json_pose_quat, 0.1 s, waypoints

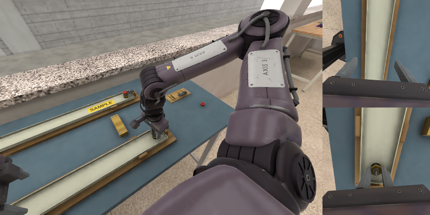R 378 -251 33, 0 -1 -100, 100 9 0, 24. L 429 175 114, 0 0 -100, 99 -12 0, 92. Base. Camera 113 -54 526, 54 -47 -70, -66 -75 0
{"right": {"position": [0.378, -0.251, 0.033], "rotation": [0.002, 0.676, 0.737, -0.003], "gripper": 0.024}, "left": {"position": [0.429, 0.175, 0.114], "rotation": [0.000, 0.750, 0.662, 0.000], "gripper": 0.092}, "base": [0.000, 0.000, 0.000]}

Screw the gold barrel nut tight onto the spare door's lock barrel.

{"right": {"position": [0.379, -0.249, 0.026], "rotation": [0.001, 0.881, 0.474, -0.001], "gripper": 0.000}, "left": {"position": [0.430, 0.176, 0.113], "rotation": [0.000, 0.752, 0.659, -0.001]}, "base": [-0.001, 0.001, 0.001]}
